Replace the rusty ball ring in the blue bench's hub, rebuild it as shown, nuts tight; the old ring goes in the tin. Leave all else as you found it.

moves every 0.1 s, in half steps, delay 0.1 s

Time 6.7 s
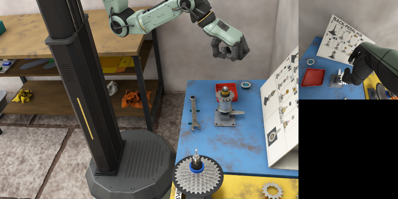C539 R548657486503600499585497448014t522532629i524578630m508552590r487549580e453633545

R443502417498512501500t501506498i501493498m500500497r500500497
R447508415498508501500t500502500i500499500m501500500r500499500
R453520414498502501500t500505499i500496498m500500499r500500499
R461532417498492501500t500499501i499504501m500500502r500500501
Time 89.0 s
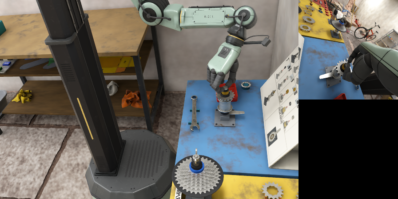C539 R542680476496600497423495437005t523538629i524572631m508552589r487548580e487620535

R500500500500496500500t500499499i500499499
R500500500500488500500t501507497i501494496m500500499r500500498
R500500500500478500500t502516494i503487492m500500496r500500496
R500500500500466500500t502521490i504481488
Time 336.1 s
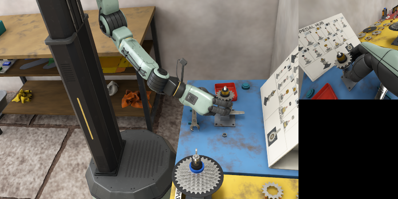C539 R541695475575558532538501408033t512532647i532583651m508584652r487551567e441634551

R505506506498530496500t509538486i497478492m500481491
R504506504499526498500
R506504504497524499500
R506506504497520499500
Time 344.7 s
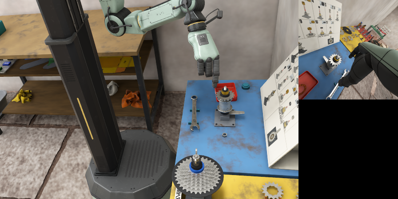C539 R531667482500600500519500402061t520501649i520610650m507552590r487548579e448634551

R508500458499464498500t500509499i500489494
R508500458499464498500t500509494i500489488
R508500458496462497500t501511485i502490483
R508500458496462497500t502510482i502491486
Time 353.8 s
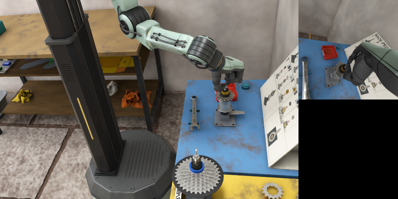C539 R544677475504600503579495561004t522539628i524570630m508554576r487551568e468622518

R501512502
R500506500
hold
hold
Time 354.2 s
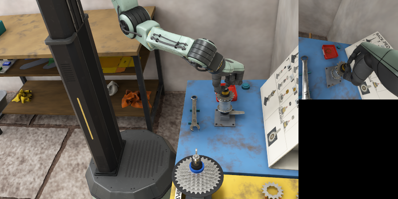C539 R544679475504600503579495561004t522539628i524570630m508554576r487551568e468622518

R500500500500498500500t501503499i501496499
R500500500500496500500t500501500i500499500
R500500500500490500500t500499500i500501500
R501502502500482500500
R501502502500470500500t500499500i500501500
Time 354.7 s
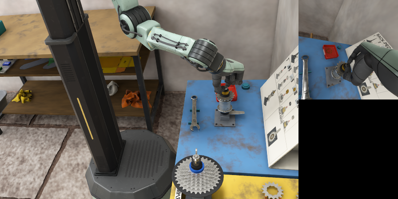C539 R544679475504600503577495564005t522538628i524570631m508554576r487551568e469622517

R501502502498458501500t500498500i500502500
R501502502498444501500t499495500i499505500
R501502502500432500500t499494500i499505499
R501502502501428502500t500496500i500503500
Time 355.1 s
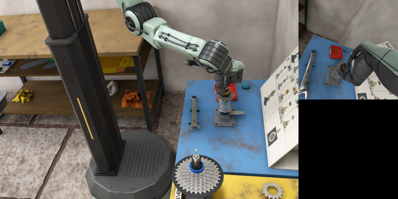C539 R544680476503600503553496585009t522536628i524573631m508554576r487551568e476615511

R502500504501430502500t501500500i500502500m500499506r500498505
R502498504500438500500t501503500m500500507r500497508
R499498503498448501500m500500507r500498509
R498498501498462501500m500500507r500499507
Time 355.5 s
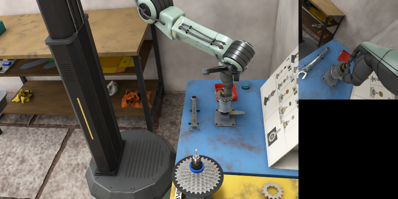C539 R545680476501600505503495600013t522533628i524577631m508553581r487549572e490601502

R498498501501478502500m500499506
R498498501501490502500m500499505
Rr500500501
hold
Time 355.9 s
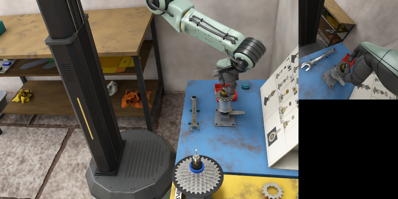C539 R544680477499600505483495598011t522535628i524577631m508552589r487548579e496595500

R501500502
R501500502500500500500t500501501i500498500
R500500500500494500500t500504501i500495500
R500500500500488500500
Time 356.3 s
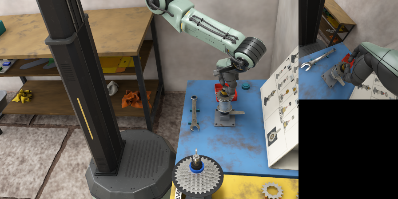C539 R544680477499600505481495598009t522536629i524575631m508552589r487548579e497594500

Rt500499500i501495500
R500500500i501495500
R500502500500502500500i501495500
R500500500500506500500i500495500
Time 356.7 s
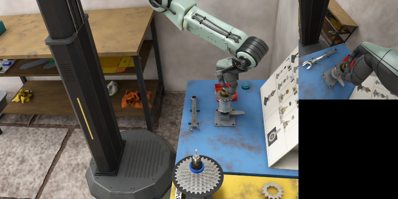C539 R544680477499600505478495598007t522535629i525570631m508552589r487548579e498592499

R500500500500512500500t501508497i501494496m500500499r500500499
R499500498500520500500t502516493i503487491m500500496r500500497
R501500497499534498500t502522489i504482487r500500496
R501500497500546500500t502520490m500500496
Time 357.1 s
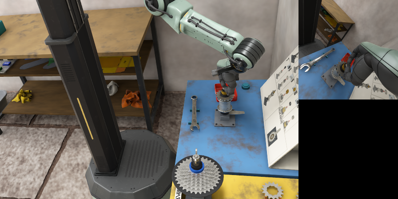C539 R545680477500600504495496600002t522539627i526568630m508552586r487548577e493599502

R499498498500560500500t503520491i502481489m500500496r500500497
R501498497499570498500m500500496r500500497
R501498497499574498500m500500496r500500497
R502500495500578500500m500500496r500501497
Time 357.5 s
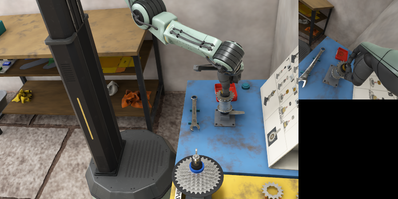C539 R544680476501600504537496593002t519539628i525567630m508553582r487548573e483609506

R500500496500578500500t507520490r500501497
R500500496499578498500m500500497r500501497
R498500496501578497500
R498500496502578499500m500501498r500501498
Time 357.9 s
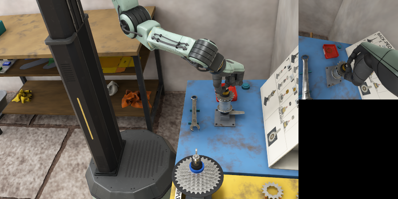C539 R545680475503600502583496556002t519539628i525567630m508553578r487549570e469622518

R498500496500578500500
R496500497498578501500
R496500497499574498500t507520489m500501499r500502499
R497500499499568498500
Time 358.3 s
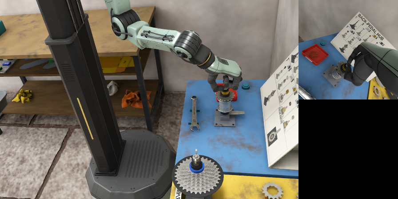C539 R544680475504600500600496500002t519539628i525568630m508554576r487550568e457630533

R496498500500562500500
R496498500500558500500
R496500500498556501500
R496498500498556501500
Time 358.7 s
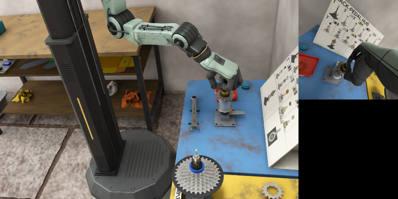C539 R544680475504600498589496455003t520539628i525568630m508554576r487552567e451633543

R496498502500556500500
R496500502500554500500
R496500502500554500500
R496498502500556500500
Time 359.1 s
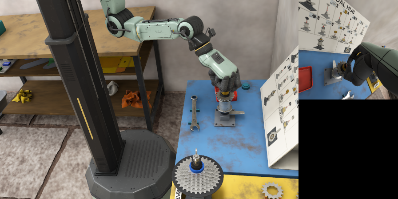C539 R543680475503600497564495423003t520539628i525568630m508554576r487552567e450633547

R496498502500556500500
R496500502500560500500
R497500504501564502500
R497498504501570502500t507520489i503482489
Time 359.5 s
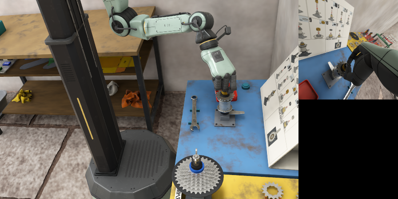C539 R543680475501600496518495402003t520539628i525568630m508554576r487552567e456632547

R497498504501574502500
R498498505501578502500
R498498505500578500500
R500498504500578500500
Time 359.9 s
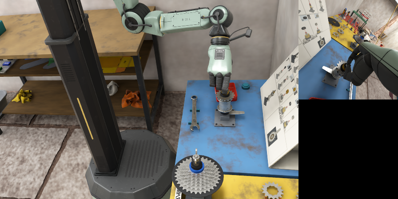C539 R542680475499600495461495408003t521539628i525568630m508554576r487552567e471628542

R500498504501578502500
R500498504503570501500
R502498504502558499500
R501498502500544500500
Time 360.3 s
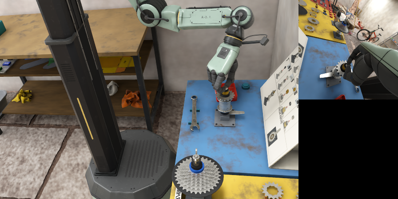C539 R542680476497600497423496436003t521539628i525568630m508554576r487552567e484621536

R501498502501530502500
R501498502501516502500
hold
Rt507520490
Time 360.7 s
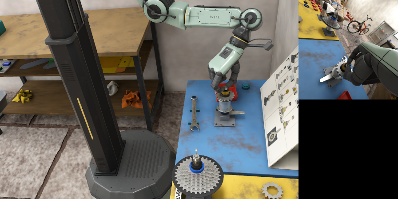C539 R542680476495600497412495452003t521539628i525568630m508554576r487552567e492616532

hold
hold
hold
R500498500501498497500t504515493i502486492
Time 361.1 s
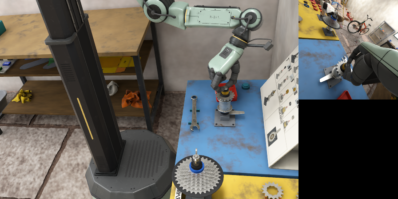C539 R542680476495600497413495452003t523539628i525568630m508554576r487552567e492616532

R500498500501496497500t501504498i500496498
R500498500500490500500t500499500i501500500
R500498500498484501500i501500500
R500500500500472500500t500499500i501500500
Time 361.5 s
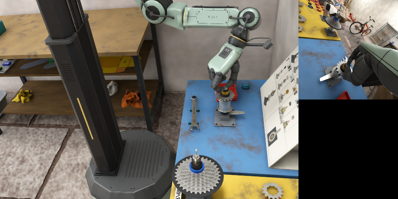C539 R542680476496600497417495445005t522538629i525570631m508554576r487552567e489618533

R499500498500458500500i500500499
R499500498500442500500t500497499i499502499
R499500498500430500500t500494501i498508499m500499505r500498504
R499500498499426498500t500494501i498508499m500499507r500499506
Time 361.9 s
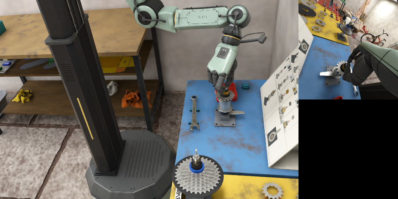C539 R542680476497600497441496420009t522535628i525572631m508554576r487552568e481623538

R499500498499424498500t500498501m500500507r500499506
R499502498499424498500t500502499i500501500m500500507r500499506
R498502496499424498500t500504499m500499506r500498505
R501500497499428498500m500499505r500498505
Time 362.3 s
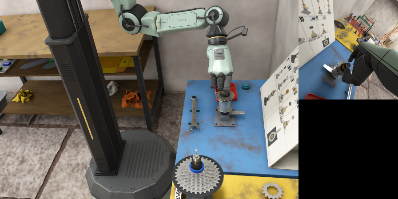C539 R542680475500600496502496400013t522533628i524578630m508553586r487550576e460631545

R501500497499434498500t500502500m500499503
R501502497499438498500m500500502
R502502499499442498500r500500501
R502500499499444498500
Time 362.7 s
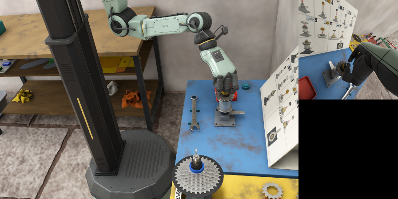C539 R543680475501600496544496410011t522535628i524578630m508552589r487548579e453633547

R501500497502444499500
R501502497502446499500
R502502499502446499500
R502500499500446500500
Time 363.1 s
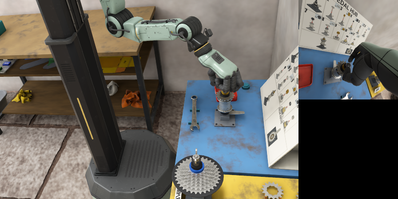C539 R543680475503600497577496436011t522535628i524578630m508552589r487548580e449633547

R502500499500446500500
R502500499502444499500
R502500499502440499500
R502500499500438500500
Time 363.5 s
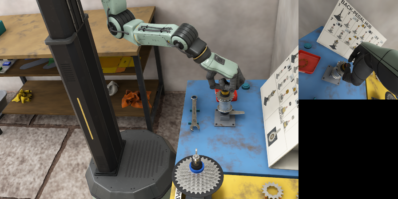C539 R544680475504600499596495474011t522535628i524578630m508552589r487548580e452633542

R503500501500434500500
R503500501501428502500
R503500501501426502500
R503500501503426501500
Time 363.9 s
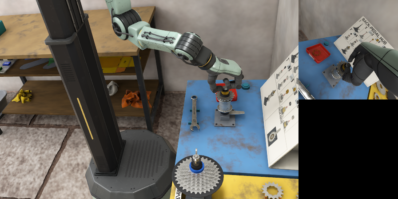C539 R544680475504600500596496526011t522535628i524578630m508552589r487548580e459629531

R501500502503424501500
R501500502501422502500
R502500504501422502500
R500498504501424502500
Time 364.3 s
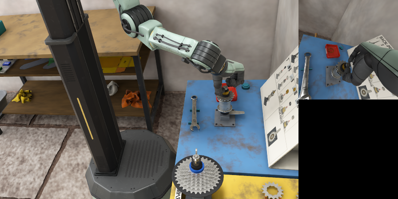C539 R545680475504600503566495575011t522535628i524578630m508552589r487548580e470620516

R500498504499424503500
R500500504499426503500
R500498504501434502500
R499498503501446502500
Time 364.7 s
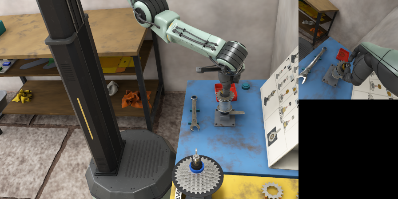C539 R545680476502600504516495599011t522535628i524578630m508552589r487548580e485607505

R498498501499462503500
R499498503498476501500
R498498501498488501500
R500500500
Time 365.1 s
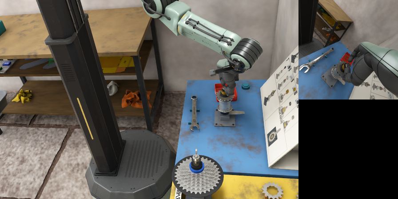C539 R544680477500600504489496599011t522535628i524578630m508552589r487548580e494598501

hold
hold
R500500500500494500500i500499500
R498500501500488500500t500504500i500496500
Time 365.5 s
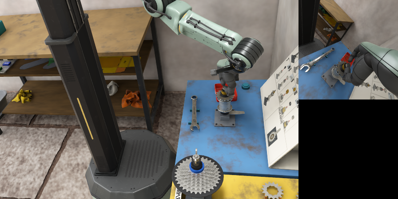C539 R544680476500600504488496599011t522535628i524578630m508552589r487548580e494597501

hold
Rt500504500i500496500
R500500500500502500500t500498500i500495500
R500500500500506500500
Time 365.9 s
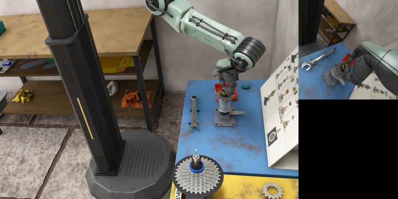C539 R544680476499600504484496599006t522538629i524574630m508552589r487548580e496596501

R501500502500514500500i500495500
R500500500500522500500i500500501
R501500497500534500500t501508497i501494497m500500498r500500498
R501500497500546500500t502516493i503487492m500499496r500500496
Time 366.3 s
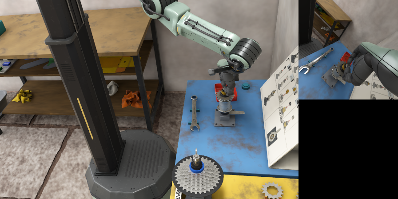C539 R544680477500600504497496600007t522535629i524570631m508552589r487548580e493599501

R501500497500558500500t502521490i504481488
R501500497499568498500t503519491m500500496r500500496
R499498498501574497500t504520491i503481489m500500496r500500497
R499498498501576497500m500500496r500500497
